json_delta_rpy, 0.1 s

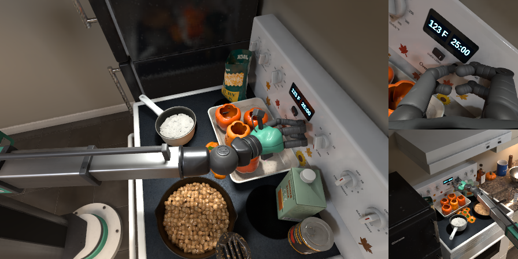R 1142 -97 209, 96 28 -10, 28 -76 59, 0, tips 1 0 146, 18 11 109, -18 11 108, -18 -11 109. Camera 827 -377 683, 5 58 -81, 98 -20 -8

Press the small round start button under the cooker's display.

{"arm": {"position": {"x": -15.6, "y": -0.9, "z": 3.1}, "rotation": {"roll": -0.1, "pitch": -0.8, "yaw": 0.0}, "thumb": {"thumb_x": -0.2, "thumb_y": -0.5, "thumb_z": 1.1}}}
